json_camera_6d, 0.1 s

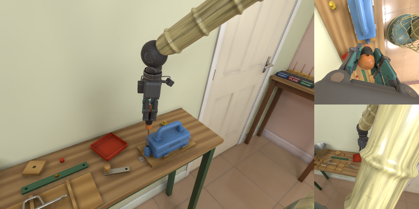R -31 33 714, -9 84 53, 11 54 -83, 32. Base. Camera 1514, 7 -84 -53
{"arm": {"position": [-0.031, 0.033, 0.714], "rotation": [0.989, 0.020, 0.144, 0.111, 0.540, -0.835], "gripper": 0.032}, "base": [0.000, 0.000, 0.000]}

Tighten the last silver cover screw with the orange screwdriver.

{"arm": {"position": [-0.031, 0.030, 0.711], "rotation": [0.954, -0.084, 0.288, 0.287, 0.537, -0.794], "gripper": 0.023}, "base": [0.000, 0.000, 0.000]}
